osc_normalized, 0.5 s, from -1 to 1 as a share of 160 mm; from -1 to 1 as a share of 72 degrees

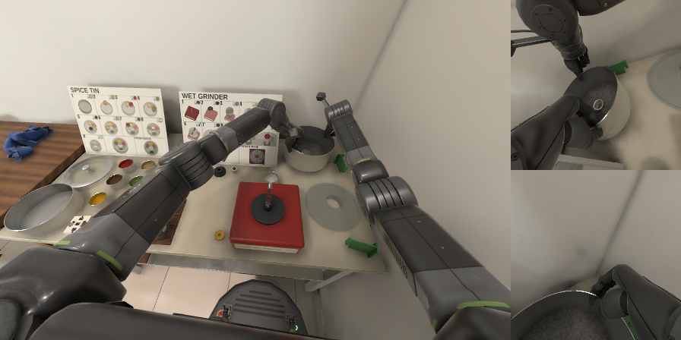R 746 -235 99, 28 20 -94, 58 -81 0, 0, tips 15 41 124, 21 52 124, 5 52 125, -10 42 56, -22 41 51. L 632 -74 99, 0 0 -100, -58 81 0, 0, tips 14 -41 124, 20 -53 124, 6 -52 126, -10 -42 57, -22 -41 51. Base. Head 7 47. Camera 91 8 575, 65 8 -75, 12 -99 -1

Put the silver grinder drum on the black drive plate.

[-0.043, 0.020, 0.333, 0.000, 0.000, 0.000, 0.99, 0.000, 0.000, 0.000, 0.000, 0.000, 0.000, 0.000, 0.000, 0.000, 0.000, 0.000, 0.000, 0.000, 0.000, 0.000, -0.042, 0.023, 0.331, 0.000, 0.000, 0.000, 1.00, 0.000, 0.000, 0.000, 0.000, 0.000, 0.000, 0.000, 0.000, 0.000, 0.002, -0.011, -0.005, 0.000, 0.000, 0.000, 0.000, 0.000, 0.000, 0.000, 0.000]
